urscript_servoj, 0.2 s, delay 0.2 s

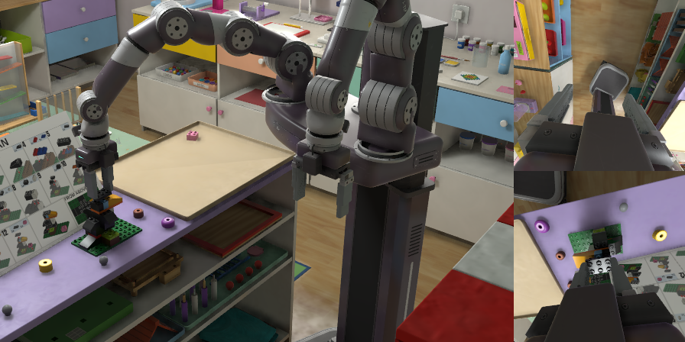R joints 12 62 1 76 0 40 -121, 551 -289 906, 0 0 -100, 94 34 0, 40. L joints 21 1 14 131 0 34 -3, 302 281 1075, 0 0 -100, 30 -95 0, 94. Torso joints 778. Base. Camera 1082 1265 1777, -48 -75 -45, -85 53 1
servoj([0.2015, 1.0871, 0.0253, 1.3230, -0.0018, 0.7063, -2.1160]) # right
rq_move(145) # right
servoj([0.3651, 0.0128, 0.2515, 2.2833, -0.0028, 0.5949, -0.0580]) # left
rq_move(0) # left
set_torso([0.778])
set_base([0.000, 0.000, 0.0000])

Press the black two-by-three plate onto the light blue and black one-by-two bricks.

servoj([0.2016, 1.0989, 0.0286, 1.3166, -0.0019, 0.6976, -2.1159]) # right
rq_move(176) # right
set_base([0.000, 0.000, 0.0002])
